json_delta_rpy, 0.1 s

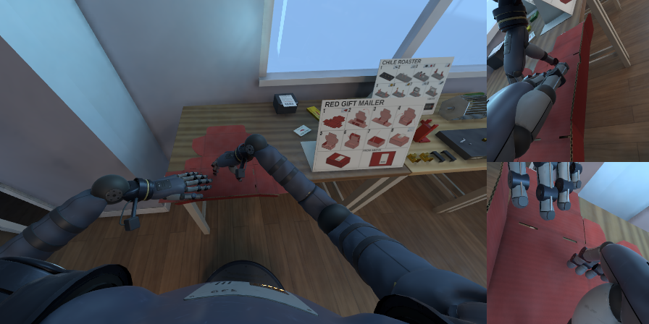R 488 105 839, -2 0 -100, 22 98 0, 92, tips 15 -7 125, 21 100 125, 4 100 125, -13 101 121, -28 100 104. L 351 228 874, 8 -12 -99, -57 81 -15, 28, tips 55 -104 75, 26 -141 101, 5 -154 102, -17 -145 97, -40 -123 85. Base. Head 5 52. Camera 125 7 1404, 61 5 -79, 9 -100 0

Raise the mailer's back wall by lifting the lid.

{"right": {"position": {"x": -2.5, "y": -0.5, "z": 1.3}, "rotation": {"roll": 0.2, "pitch": 0.3, "yaw": -4.1}}, "left": {"position": {"x": 12.2, "y": 19.7, "z": -0.8}, "rotation": {"roll": -0.2, "pitch": 0.0, "yaw": 0.4}}}
